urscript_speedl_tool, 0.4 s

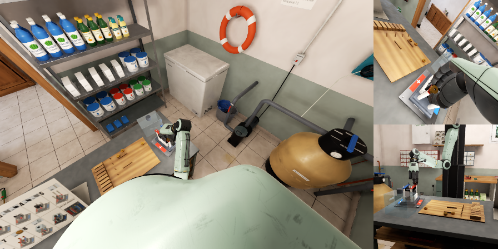R -131 778 427, 1 100 1, -87 0 50, 27, tips 19 33 149, 31 79 150, 9 79 150, -13 48 79. Base. Camera 940, 0 82 58, 100 0 0

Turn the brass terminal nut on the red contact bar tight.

speedl(in_tool([-0.002, -0.001, 0.000, 0.00, 0.00, -1.55]), a=5)
rq_move(216)
set_thumb([0.003, 0.012, 0.000])
set_index([0.000, -0.010, 0.000])
set_middle([0.000, -0.015, 0.000])
set_ring([0.000, 0.000, 0.000])
set_base([0.000, 0.000, 0.000])
